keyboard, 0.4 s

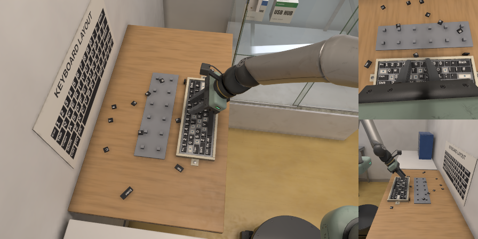R 40 713 456, -62 78 5, 8 0 100, 31. Base. Camera 1652, -1 87 49, 100 1 0

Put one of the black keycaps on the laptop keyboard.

> a46 f47 s6 k1 q1 l11
